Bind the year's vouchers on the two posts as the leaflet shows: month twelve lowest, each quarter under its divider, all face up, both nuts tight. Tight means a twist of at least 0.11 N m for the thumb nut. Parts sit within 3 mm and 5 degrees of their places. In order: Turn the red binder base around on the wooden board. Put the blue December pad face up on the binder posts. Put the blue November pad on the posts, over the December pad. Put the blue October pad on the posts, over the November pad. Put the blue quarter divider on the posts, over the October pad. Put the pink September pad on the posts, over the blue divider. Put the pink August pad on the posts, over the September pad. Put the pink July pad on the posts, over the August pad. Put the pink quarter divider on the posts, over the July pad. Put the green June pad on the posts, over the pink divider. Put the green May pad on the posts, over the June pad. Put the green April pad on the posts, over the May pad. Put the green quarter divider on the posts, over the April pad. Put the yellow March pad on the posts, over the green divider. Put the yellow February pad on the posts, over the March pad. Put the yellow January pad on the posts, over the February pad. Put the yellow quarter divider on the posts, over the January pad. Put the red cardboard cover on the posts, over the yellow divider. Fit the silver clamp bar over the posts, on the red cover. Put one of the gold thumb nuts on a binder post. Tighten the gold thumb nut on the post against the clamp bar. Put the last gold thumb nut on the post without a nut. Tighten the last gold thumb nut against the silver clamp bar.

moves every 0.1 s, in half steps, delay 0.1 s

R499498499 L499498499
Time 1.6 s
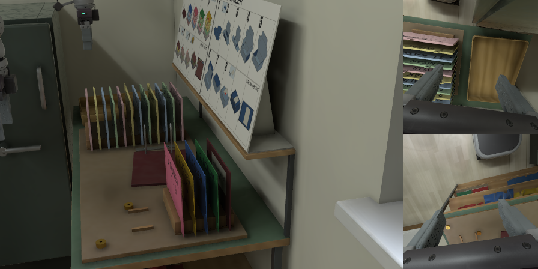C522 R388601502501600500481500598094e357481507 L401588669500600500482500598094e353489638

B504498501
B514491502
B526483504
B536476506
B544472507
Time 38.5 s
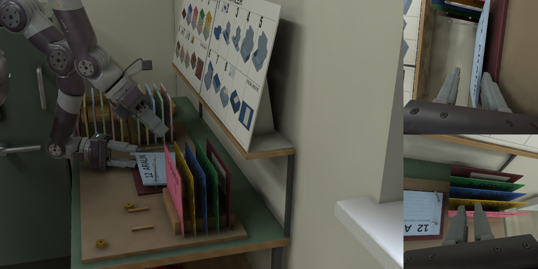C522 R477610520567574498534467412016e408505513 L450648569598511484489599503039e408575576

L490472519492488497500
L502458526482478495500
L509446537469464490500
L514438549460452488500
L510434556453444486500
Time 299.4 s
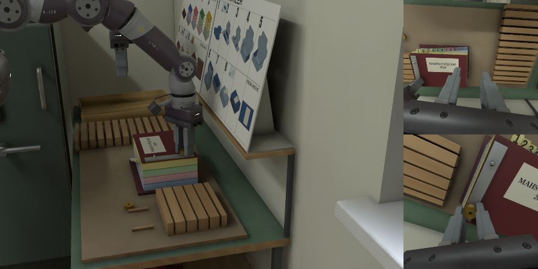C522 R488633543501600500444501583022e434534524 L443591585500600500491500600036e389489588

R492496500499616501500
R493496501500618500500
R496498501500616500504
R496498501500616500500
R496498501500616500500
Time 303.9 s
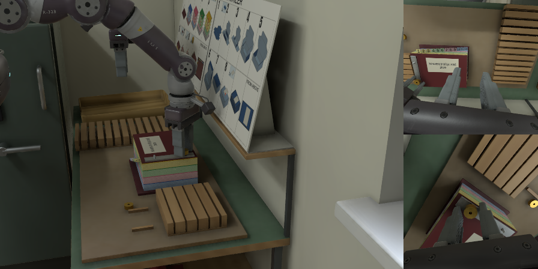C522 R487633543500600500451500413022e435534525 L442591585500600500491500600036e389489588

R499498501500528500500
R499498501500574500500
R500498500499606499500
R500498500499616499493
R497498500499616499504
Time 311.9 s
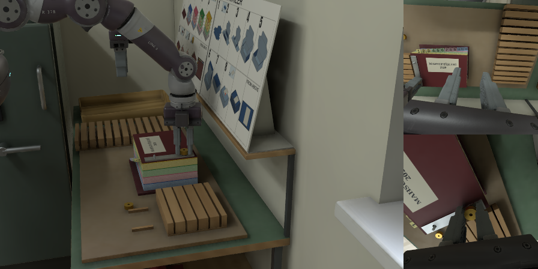C522 R487633543500600500600500495038e434535524 L443591585500600500491500600036e389489588

R497498500
hold
R499496499
R497488500
R493478498500492500500
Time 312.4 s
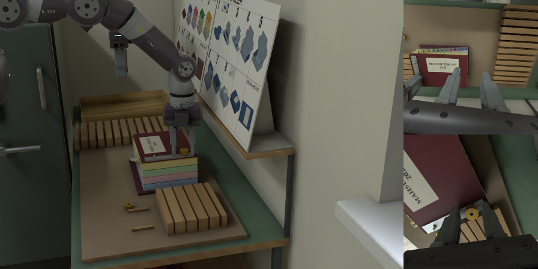C522 R487632543500600500600500495038e434534524 L443591585500600500491500600036e389489588

R489468494500480500500
R479466486500462500500
R467466478500438500500
R457472474501418501500
R453480469500406503500
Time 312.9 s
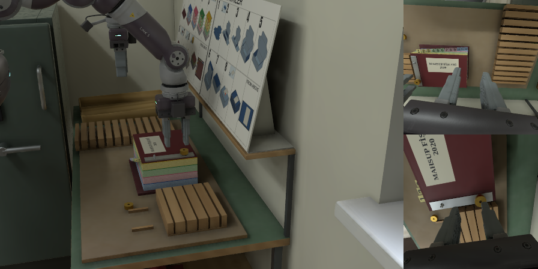C522 R479624538501600500588499548038e430522522 L442591585500600500491500600036e389489588

R454490466499398501500
R455496468500396500500
R456502469501396501500
R458506468500398503500
R461510468499398501500e501486489 Le503504500
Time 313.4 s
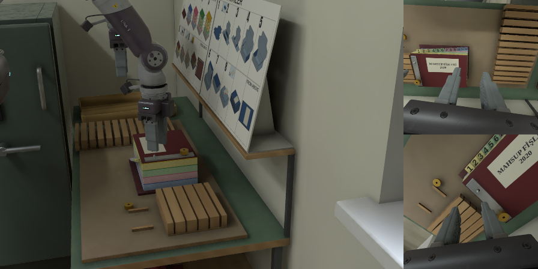C522 R468625529500600500508500600038e426513517 L443591585500600500491500600036e389489588

R463514468500396500500
R465520470499396501500
R466524471499398501500
R469528471501398501500
R472532472501396501500
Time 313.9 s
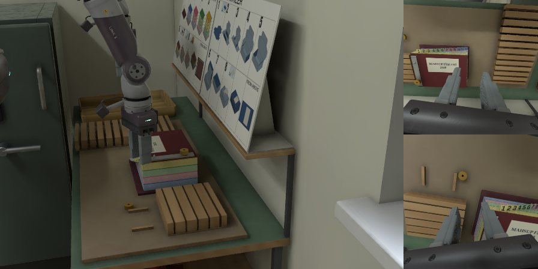C522 R460631521500600500428500570038e427513514 L442591585500600500491500600036e389489588

R473538473500396500500
R477542472500396500500
R479542473500402500500
R483540478501414499500
R487534482501434499500
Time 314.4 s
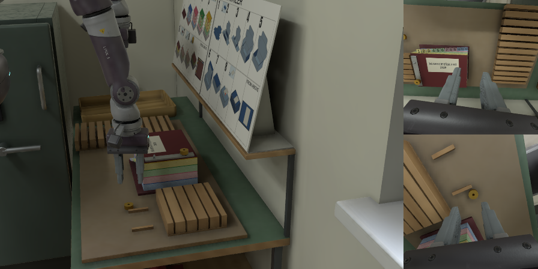C522 R455643514499600500401500484038e430520510 L443591585500600500491500600036e389489588

R491522490499456499500
R493510495499476499500
R496502498500490500500
hold
R500498500
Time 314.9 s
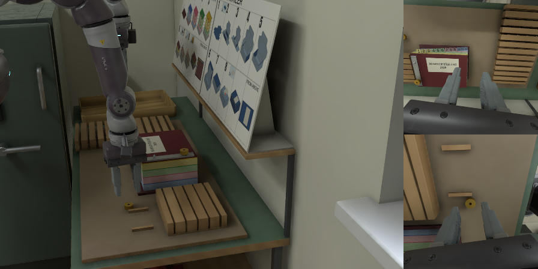C522 R454646512500600500408500462038e431523509 L443591585500600500491500600036e389489588

hold
R499502501 Le497510500
R498512504
R498522507
R498532507
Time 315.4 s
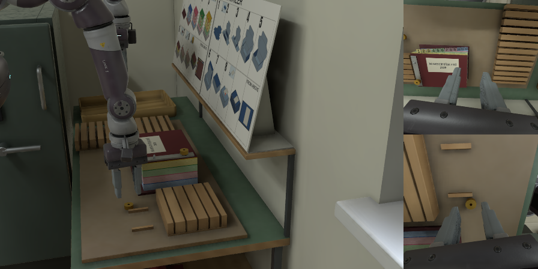C522 R454650513500600500407500462038e431526510 L442591585500600500491500600036e388490588

R497536506
R498532504
R499524501
R497514500
R497506500
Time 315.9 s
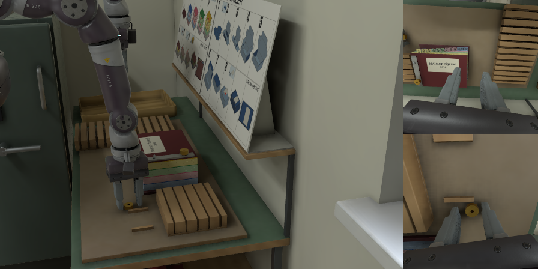C522 R454657514499600500407499462038e433533511 L443591585500600500491500600036e388490588

hold
hold
hold
R499498501499500499462
hold
hold
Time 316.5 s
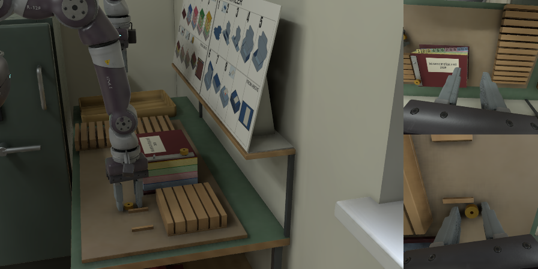C522 R454657514500600500407500462021e433534511 L443591585500600500491500600036e388490588

hold
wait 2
R497492500
R500482500
R504462504500498500500
R511442512500494500500
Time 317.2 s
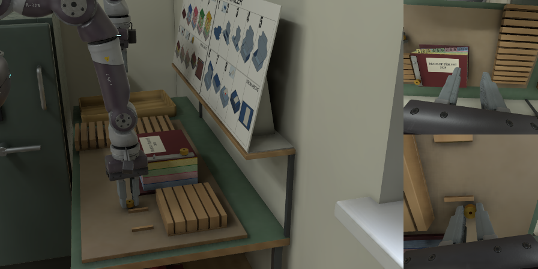C522 R455652515501600500408500461021e432530511 L443591585500600500491500600036e388490588

R521422524501488501500
R532410536501484501500
R537408550500480500500
R540412566500478500500
R539428573500478503500
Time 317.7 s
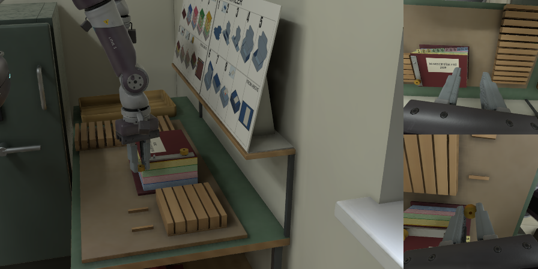C522 R464628528501600500416500446021e426514516 L442591585500600500491500600036e388490588

R530446570500480503500
R521464554500486500500
R512478535501492499500
R503490516
hold
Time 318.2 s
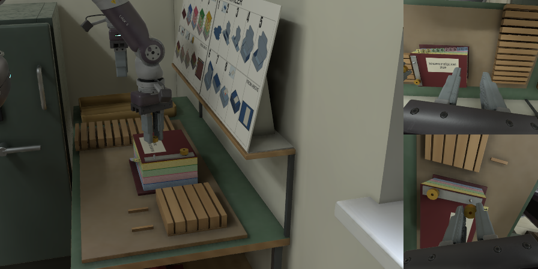C522 R468622538500600500421500438021e425513522 L443591585500600500491500600036e388490588

hold
R497506500
R497516500
R497526500
R497530500
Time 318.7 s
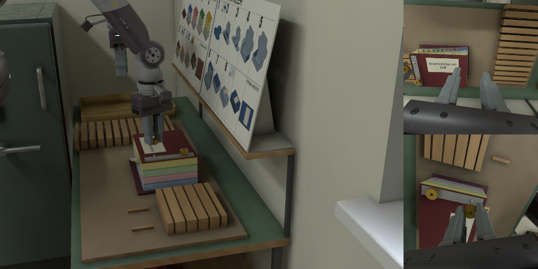C522 R468625538500600500421500438021e426515523 L443591585500600500491500600036e388490588

R499526501
R497518500
R497510500
R497506500
hold
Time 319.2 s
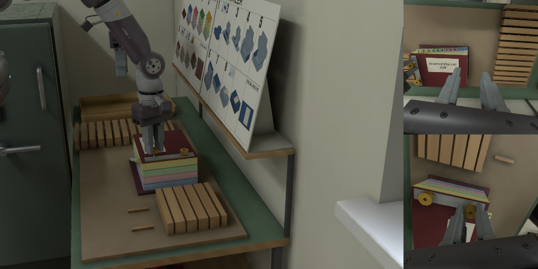C522 R468631538500600500421500439021e427519523 L442591585500600500491500600036e388490588

R497500500
hold
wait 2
R497500500
R497504500
R497506500
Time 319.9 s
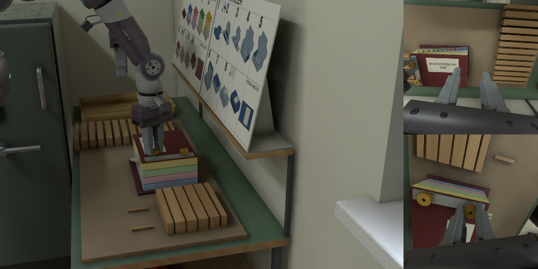C522 R468631538500600500421500439021e427519524 L443591585500600500491500600036e388490588

R499504501
R499502501
R499500501
hold
hold
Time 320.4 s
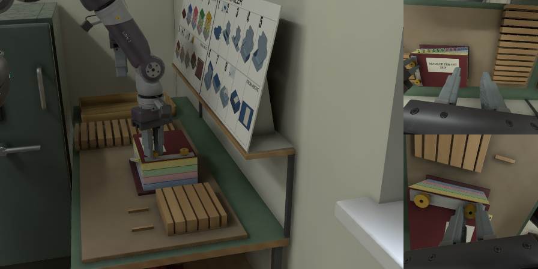C522 R468633538500600500421500439021e428520524 L443591585500600500491500600036e388490588

hold
R500498500500500500505
R500500500500508500500
R501502499500548500500
R501502499499590499500
R500502500499610499500
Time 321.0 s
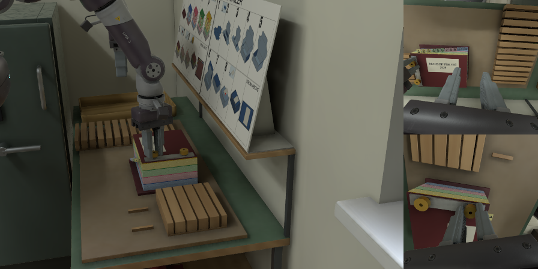C522 R468633538500600500408500460021e428521524 L442591585500600500491500600036e388490588

R499502499499614499500
R499502499500614500500
R496500498500614500500
R496500498499616499500
R496500498500616500500
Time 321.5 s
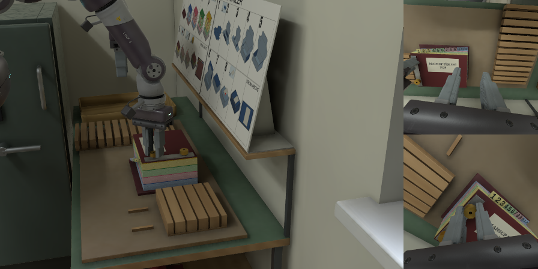C522 R469633538500600500428500570021e428520523 L443591585500600500491500600036e388490588

R494500500500614500500
R494500500500614500500
R493500501500614500500
R493500501500614500500
R494500503500614500500
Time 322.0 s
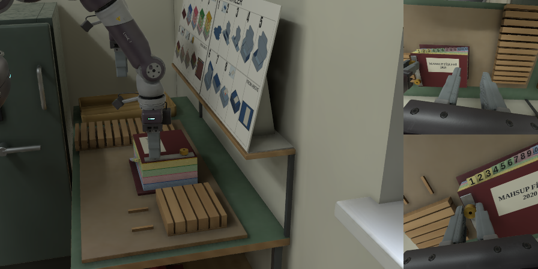C522 R469633538501600500517500599021e428520523 L443591585500600500491500600036e388490588

R493500504501614501500
R494500505500616500500
R494500505500616500500
R494500505500614500500
R497500506500614500500
